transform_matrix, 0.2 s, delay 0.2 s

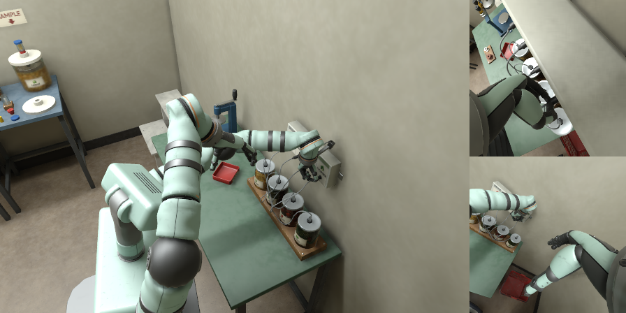R 338 64 1395, 0 0 -100, 100 0 0, 81, tips 13 -10 103, 18 89 104, 3 90 105. L 674 226 1062, 31 -48 -82, 30 -77 56, 0, tips 14 -30 90, 16 -45 92, 6 -38 53. Base. Camera 212 -526 1981, 16 71 -68, 97 -24 -2
right matrix: 0.000 1.000 -0.002 0.338 1.000 0.000 -0.002 0.064 -0.002 -0.002 -1.000 1.395; gripper: 0.081; thumb: 0.013 -0.010 0.103; index: 0.018 0.089 0.104; middle: 0.003 0.090 0.105
left matrix: 0.903 0.298 0.311 0.674 0.420 -0.770 -0.480 0.226 0.096 0.564 -0.820 1.062; gripper: 0.000; thumb: 0.014 -0.030 0.090; index: 0.016 -0.045 0.092; middle: 0.006 -0.038 0.053
base: 0.000 0.000 0.000

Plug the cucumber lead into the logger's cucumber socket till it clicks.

right matrix: 0.000 1.000 -0.001 0.338 1.000 0.000 -0.002 0.063 -0.002 -0.001 -1.000 1.395
left matrix: 0.902 0.298 0.311 0.673 0.420 -0.770 -0.480 0.226 0.097 0.564 -0.820 1.062; gripper: 0.018; thumb: 0.014 -0.017 0.091; index: 0.014 -0.061 0.092; middle: 0.006 -0.037 0.062
